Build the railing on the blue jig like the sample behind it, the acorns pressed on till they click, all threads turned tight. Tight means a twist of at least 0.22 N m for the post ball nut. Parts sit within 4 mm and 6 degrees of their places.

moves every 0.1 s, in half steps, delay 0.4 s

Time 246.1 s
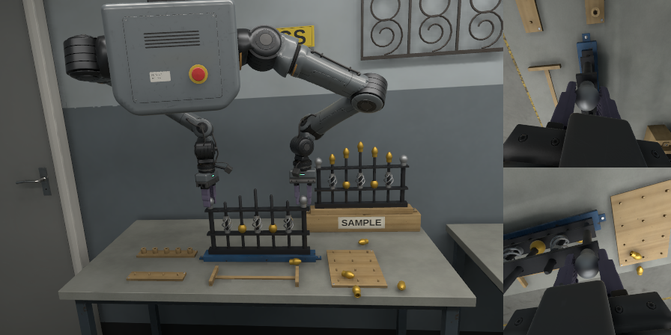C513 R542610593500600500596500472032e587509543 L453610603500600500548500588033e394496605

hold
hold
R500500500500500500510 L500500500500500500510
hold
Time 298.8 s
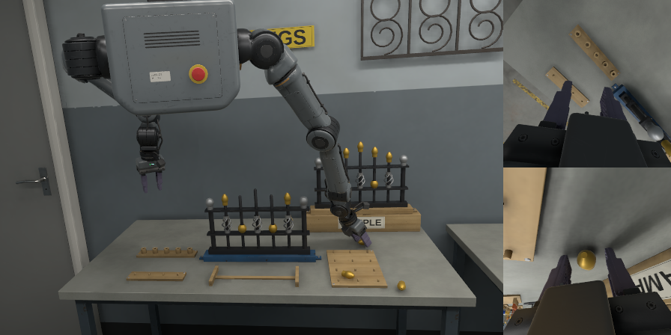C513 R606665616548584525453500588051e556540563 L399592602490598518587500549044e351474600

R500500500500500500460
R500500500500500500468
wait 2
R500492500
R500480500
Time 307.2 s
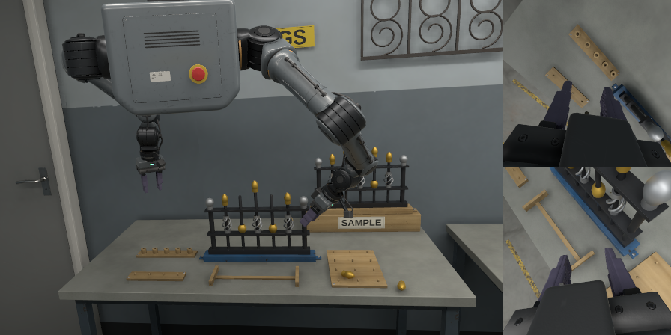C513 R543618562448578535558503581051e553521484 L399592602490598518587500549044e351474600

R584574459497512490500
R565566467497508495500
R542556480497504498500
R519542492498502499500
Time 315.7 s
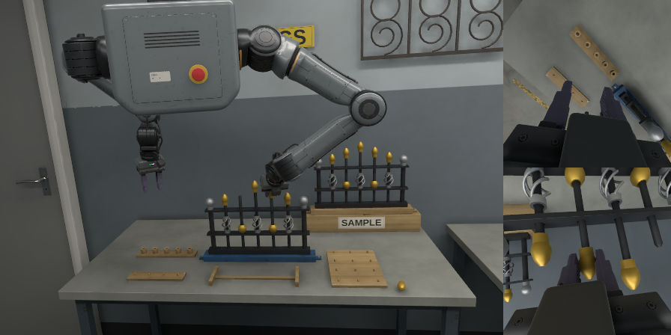C513 R512600597489562578401500486025e581518527 L399592602490598518587500549044e351474600

hold
hold
R501518493
R499514494496500499500
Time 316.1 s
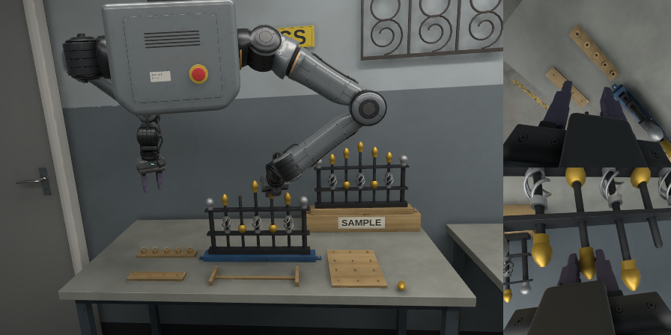C513 R512600597489563577401501486025e581518527 L400592602491598518587500549044e351474600

R500510497
R500506497497500500500
R501506498
hold
hold
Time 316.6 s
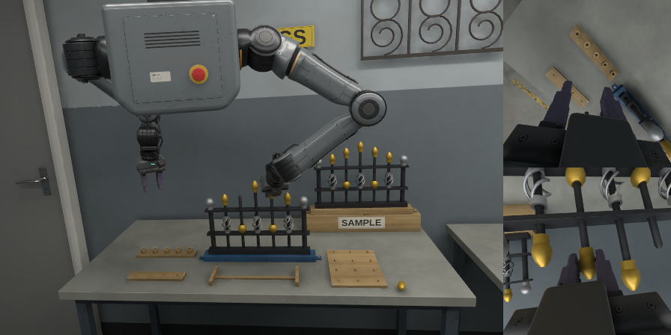C513 R512600597489562578401501486025e581518527 L399592602491598518587500549044e351474600

hold
R498500499500500500500
hold
R500500500
hold
R500500500500500500526
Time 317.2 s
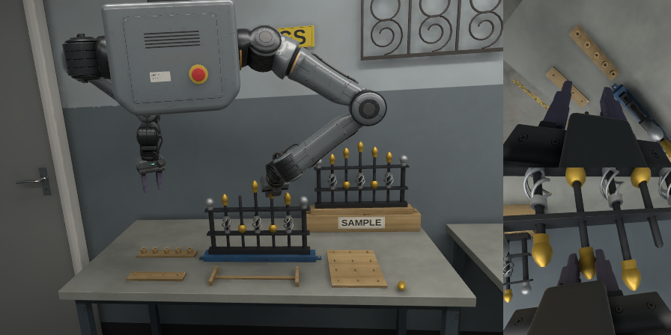C513 R513600597489562577401500486025e582518527 L399592602491598518587500549044e351474600

hold
hold
hold
hold
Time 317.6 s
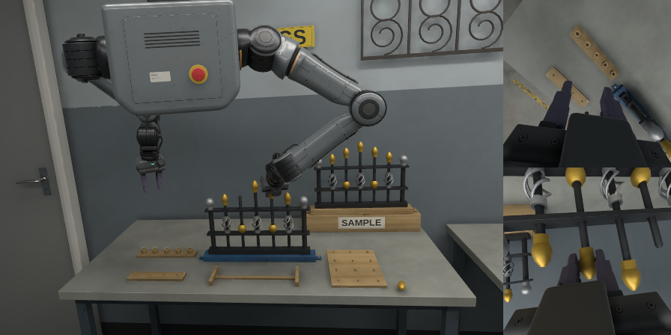C513 R512600597489562577401501486025e581518527 L399592602490598518587500549044e351474600

hold
hold
R502492491497500500500
R503482477
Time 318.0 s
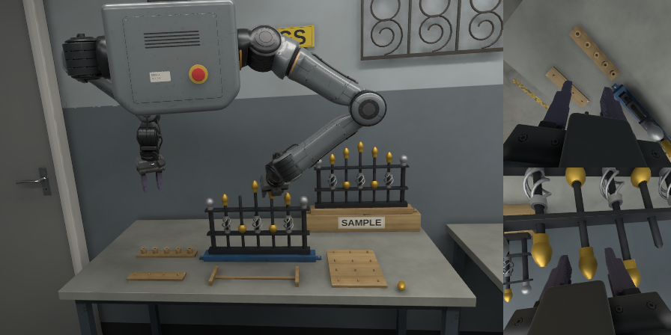C513 R512600597489562577401501486051e581518527 L399592602490598518587500549044e351474600

R513478464
R525480456
R552500447494504501500
R578526437490508503500
R595544435485510503500
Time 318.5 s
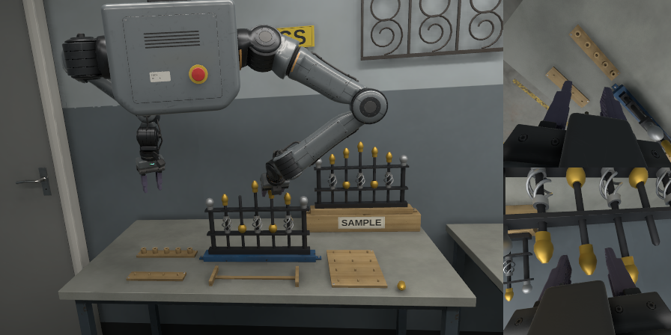C513 R513599595489563577401500486051e583516527 L399592602490598518587500549044e351474600

R599554436481514505500
R600558439479516507500
R599560436478516505500
R601560437478518503500
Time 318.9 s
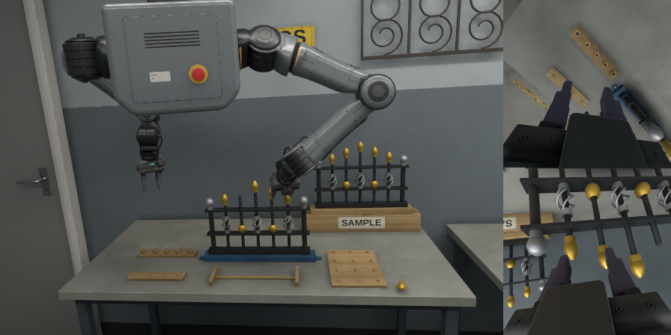C513 R524598583491566574401499489051e588506527 L399592602491598518587500549044e351474600

R601560437480518502500
R599558436480518502500
R602558436479518501500
R603558438479520501500
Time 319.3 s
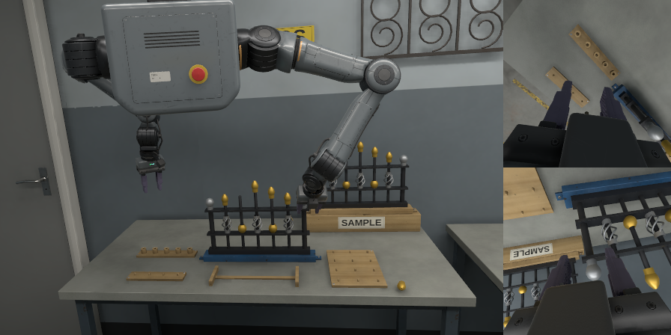C513 R546611569495577564400494500051e592497532 L399592602491598518587500549044e351474600

R599558436479520501500
R599558436480520499500
R599558436480520499500
R598558438483520499500
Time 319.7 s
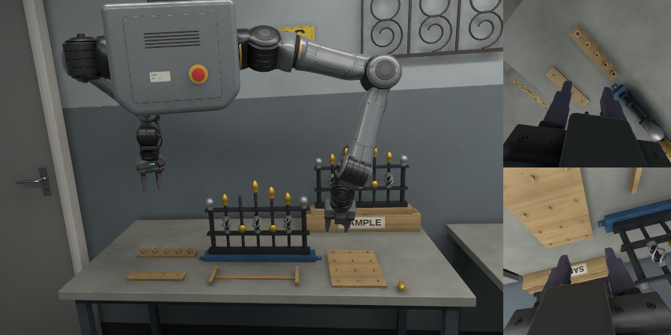C513 R568624555502585552401493515051e592496532 L399592602491598518587500549044e351474600

R598558440484518498500
R585556448487514497500
R568552462493508499500
R542544480
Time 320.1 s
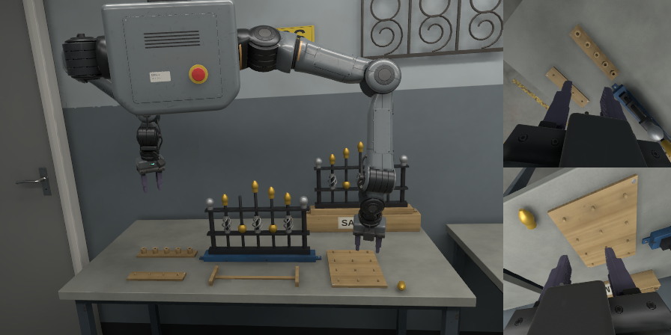C513 R590637541508592538405496530051e591499529 L399592602491598518587500549044e351474600

R517536495498500499500
R505522504
hold
hold
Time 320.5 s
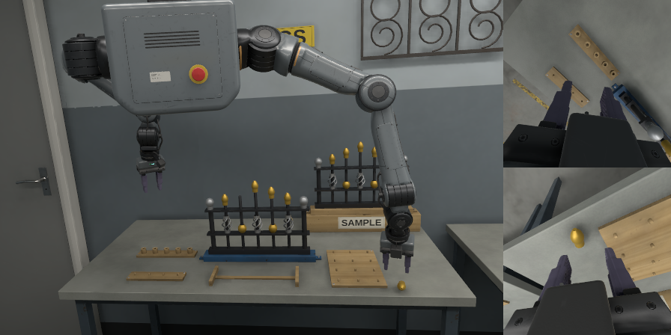C513 R609649530512595529408499540051e585510523 L399592602490598518587500549044e351474600

hold
hold
hold
hold
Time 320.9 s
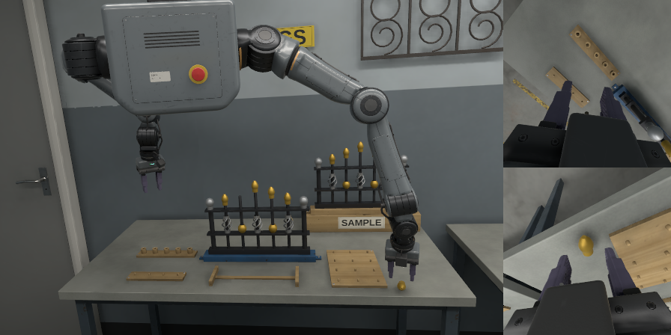C513 R611654529512595528408499540051e581516521 L399592602490598518587500549044e351474600

R502500501
hold
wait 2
R500514503501500498500
R502530507
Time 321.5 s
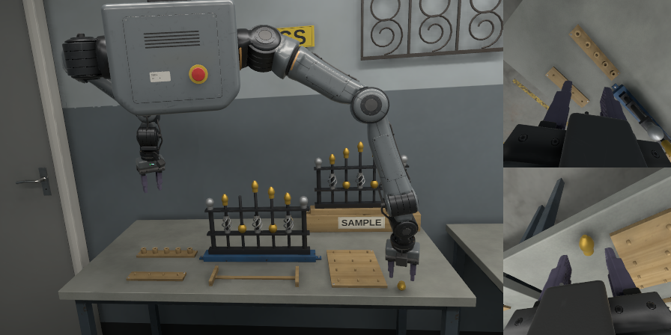C513 R611654529512595528408500540051e581516521 L399592602490598518587500549044e351474600

R501542508503500500500
R504542508
R502536507
R502524507
hold
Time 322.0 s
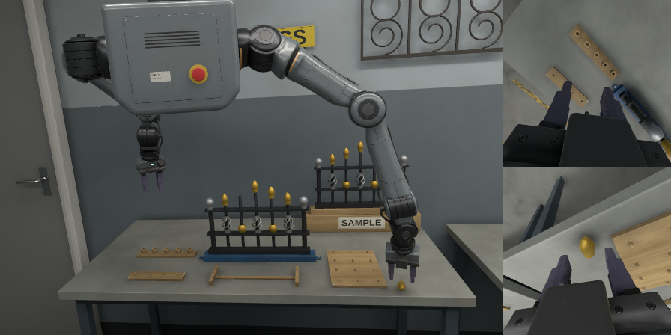C513 R612657530513595529408500540051e578520521 L399592602490598518587500549044e351474600

R501502498
hold
hold
hold
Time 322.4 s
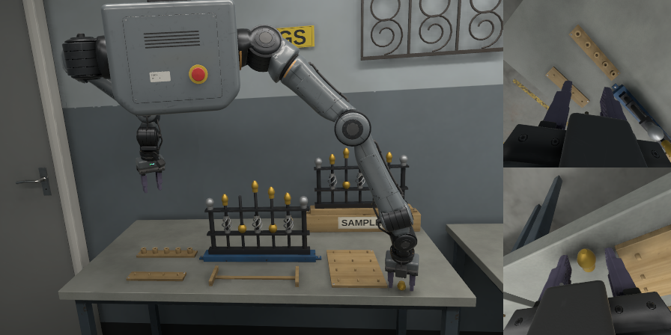C513 R612665532513595530408499540051e569531521 L399592602490598518587500549044e351474600

hold
R500500500500500500460
R500500500500500500460
R500500500500500500460
R500500500500500500460
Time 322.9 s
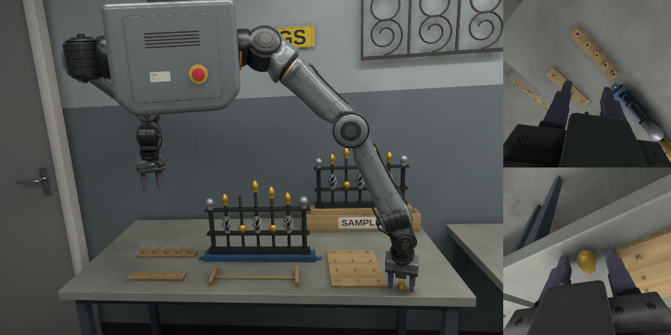C513 R612665532513595530408500540051e569532521 L399592602490598518587500549044e351474600

R500500500500500500468
hold
R500494500
R500480500
R493462505500502500500
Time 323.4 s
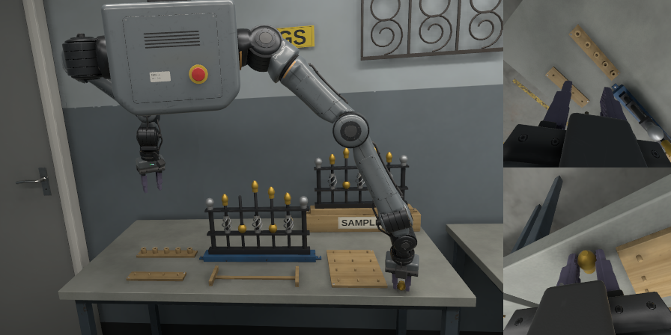C513 R612665532513595530408500540026e569532521 L399592602490598518587500549044e351474600

R474450513500504500500
R448446520495512503500
R425448527487524507500
R413450533483532512500
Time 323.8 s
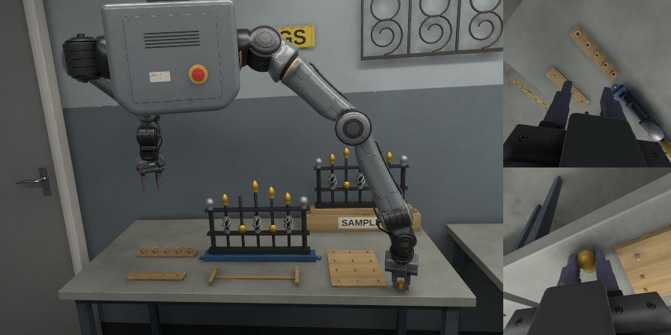C513 R612665532513595530408500540025e572529521 L399592602490598518587500549044e351474600

R408454532479540517500
R408458529478546521500
R408460529480548522500
R407460531481548523500
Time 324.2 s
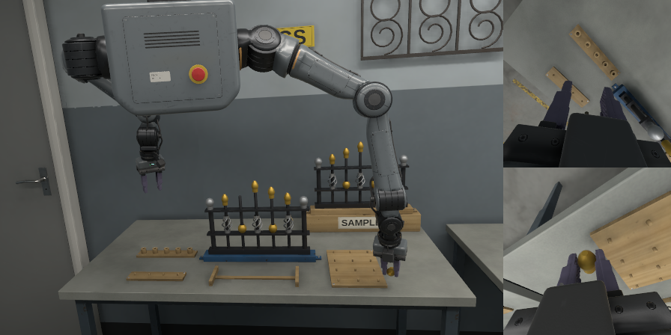C513 R602652535514596524413501549025e586510526 L399592602491598518587500549044e351474600

R405458532482548526500
R406458535483548528500
R406458535486548527500
R406458535490548528500
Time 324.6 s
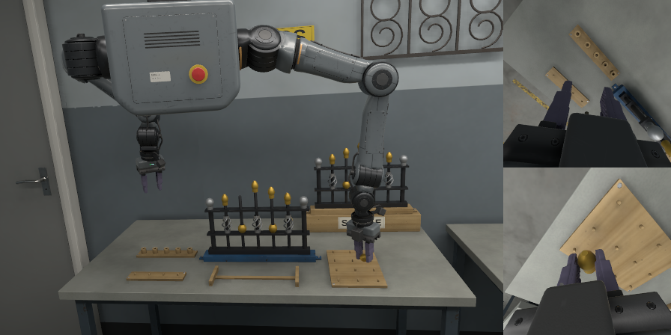C513 R583642542506600506434500575025e592498536 L399592602490598518587500549044e351474600

R406458535494548531500
R406456538495548532500
R406456541498546532500
R408454542500546528500
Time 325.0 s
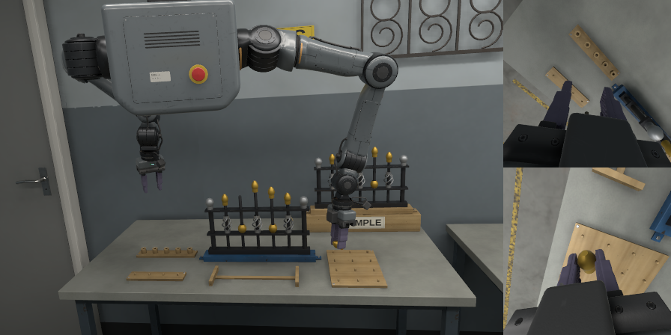C513 R562633549486599495465500594025e593492543 L399592602490598518587500549044e351474600

R409454540503548528500
R411454542506548531500
R411454544509548530500
R411454544512548527500
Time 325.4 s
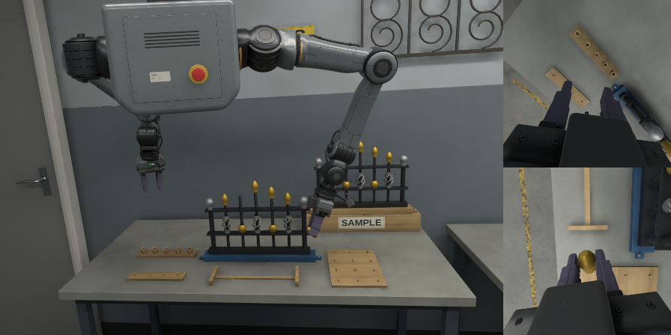C513 R541624557463593500500500600025e594489545 L399592602490598518587500549044e351474600

R413454546514546527500
R414452544516546525500
R416452545518548522500
R417452547521548522500
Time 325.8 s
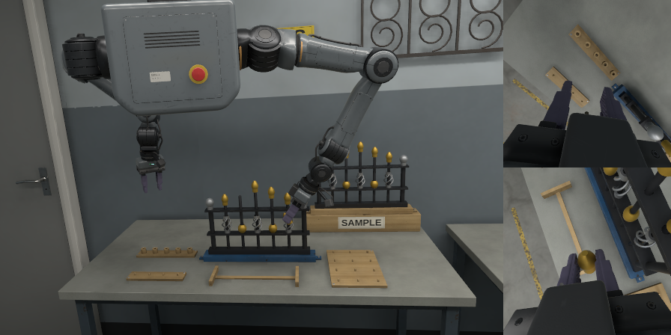C513 R524615565449584517531500595025e594490543 L399592602490598518587500549044e351474600

R419452548522546520500
R423454551522544517500
R430456556522540515500
R445464563518532509500
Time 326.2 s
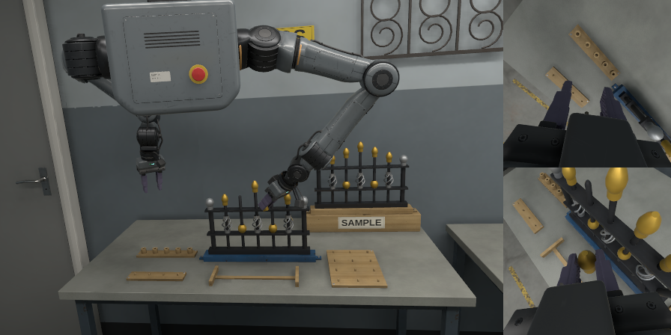C513 R502603577445568549567500575025e591500531 L399592602490598518587500549044e351474600

R471480569512520504500
R493496561506510502500
R505510539
R502516517
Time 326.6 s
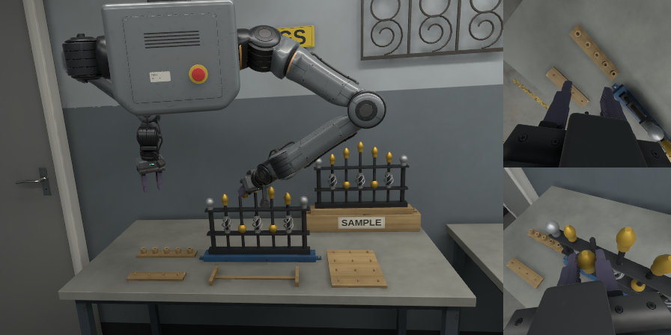C513 R486593588458551575587500549025e575520511 L399592602490598517587500549044e351474600

hold
R500502500
hold
R500500500502500501500
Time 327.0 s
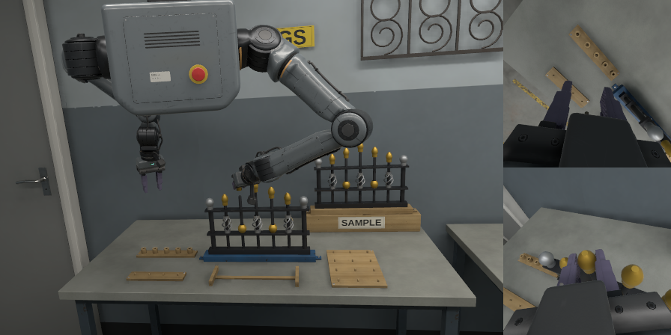C513 R482591600465546582592500539025e567529510 L399592602490598518587500549044e351474600

R500500500
hold
R501502498
R501510498498500499500
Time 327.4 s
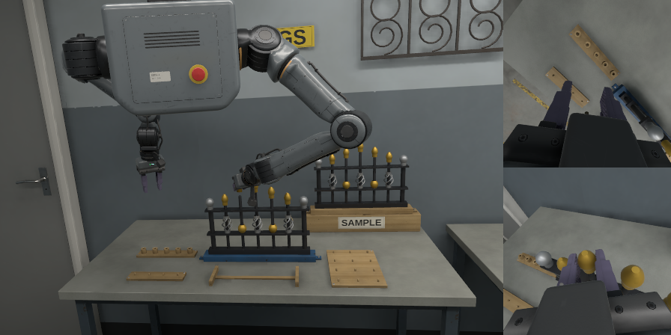C513 R482593601465546582592500540025e566530511 L399592602490598518587500549044e351474600

R500516497
R498516499498500499500
R500516500
R500516500
R500516500
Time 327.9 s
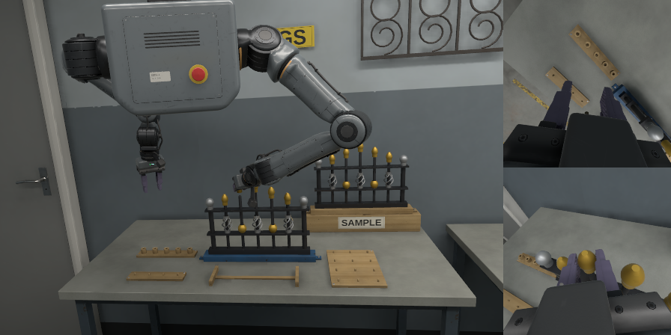C513 R482594601465546582592500539025e566530511 L399592602490598518587500549044e351474600

R500516497
R501514496498500499500
R501512496497500498500
R501518493494498498500
